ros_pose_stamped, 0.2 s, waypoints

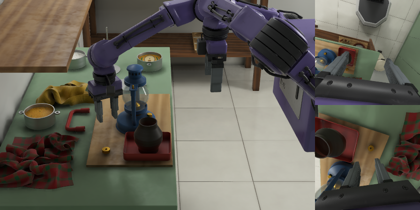R 645 -170 138, -1 0 -100, 92 40 -1, 39. L 343 -18 332, 0 0 -100, 0 100 0, 94. Base. Camera 569 1257 972, -5 -87 -49, -100 6 0
right_pose: {position: {x: 0.6449, y: -0.1701, z: 0.1378}, orientation: {x: -0.548, y: -0.837, z: 0.003, w: 0.003}}
right_gripper: {position: 0.0392}
left_pose: {position: {x: 0.3435, y: -0.0177, z: 0.3317}, orientation: {x: -0.001, y: 1.000, z: 0.000, w: 0.001}}
left_gripper: {position: 0.0940}
base: {forward: 0.0000, left: 0.0000, turn_left: 0.000}

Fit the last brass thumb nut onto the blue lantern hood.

right_pose: {position: {x: 0.6542, y: -0.1515, z: 0.0667}, orientation: {x: -0.328, y: -0.945, z: -0.001, w: -0.001}}
left_pose: {position: {x: 0.3432, y: -0.0180, z: 0.3315}, orientation: {x: -0.001, y: 1.000, z: 0.000, w: 0.000}}
base: {forward: 0.0002, left: 0.0000, turn_left: 0.000}
